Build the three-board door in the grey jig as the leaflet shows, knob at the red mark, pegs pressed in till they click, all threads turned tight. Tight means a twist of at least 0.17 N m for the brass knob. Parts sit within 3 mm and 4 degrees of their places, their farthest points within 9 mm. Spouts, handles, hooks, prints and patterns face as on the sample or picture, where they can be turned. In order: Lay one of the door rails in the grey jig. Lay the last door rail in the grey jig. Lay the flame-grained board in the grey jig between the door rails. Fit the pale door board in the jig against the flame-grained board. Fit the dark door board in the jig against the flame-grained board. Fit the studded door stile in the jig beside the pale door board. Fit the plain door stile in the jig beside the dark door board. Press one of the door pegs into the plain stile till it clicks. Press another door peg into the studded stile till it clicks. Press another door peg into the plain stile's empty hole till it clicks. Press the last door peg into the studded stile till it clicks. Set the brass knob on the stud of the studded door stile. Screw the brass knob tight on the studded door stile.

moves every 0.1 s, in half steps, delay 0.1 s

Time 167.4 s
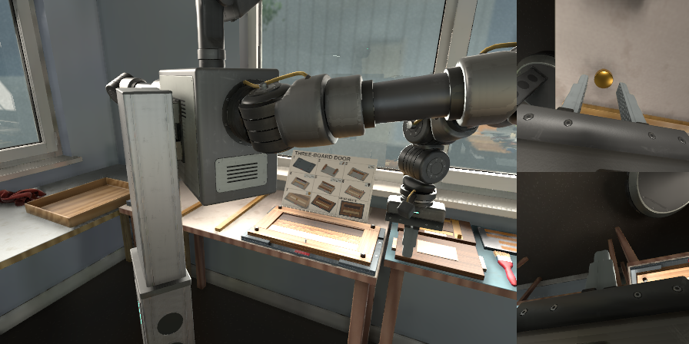C518 R584600404500600500410500543000e591503351 L396639573500600500545500589045e367516557

L501532502
L501534502
L500526500
L500514500
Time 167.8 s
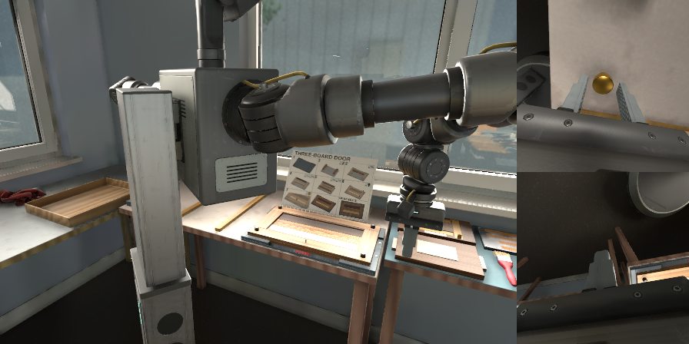C518 R584600405500600500410500543000e591503351 L396645573500600500545500589045e369520560

hold
hold
hold
L500500500
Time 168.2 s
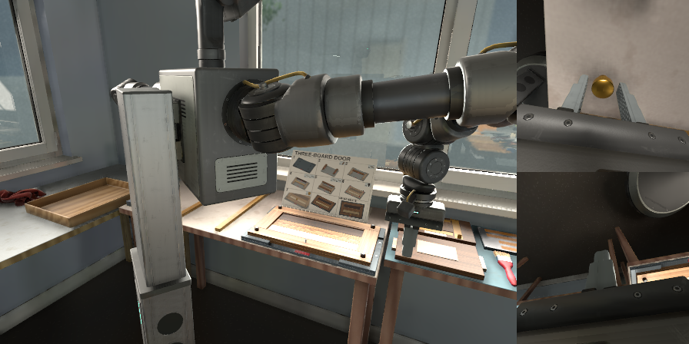C518 R584600404500600500410500543000e591503351 L396646573500600500545500589045e370521561

L500500500502500499460
L500500500502500499460
L500500500500500500460
L500500500500500500469
hold
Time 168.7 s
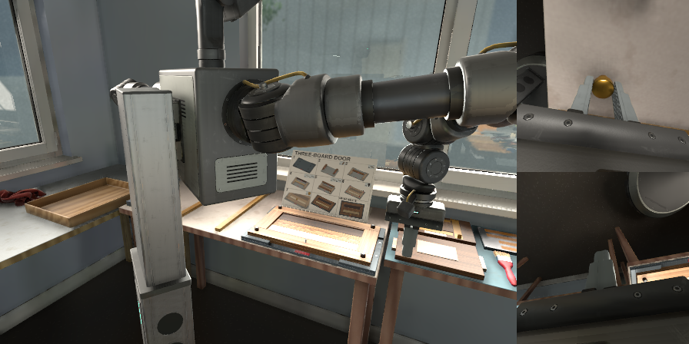C518 R584600404500600500410500543000e591503351 L396647573500600500545500589030e369521560

hold
L502482499
L502452499
L519432494500498500500e491458484
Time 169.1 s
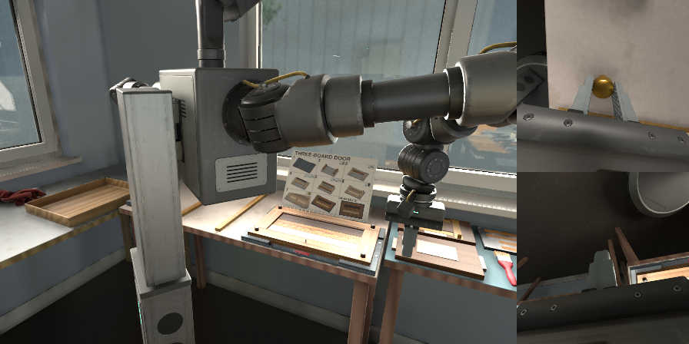C518 R584600405500600500410500543000e591503351 L396644573501600500545499589030e369520560

L553432488e501466497
L584446482500498500500e516482521
L603466478498496501500e537506548
L612484478498496501500e555522568
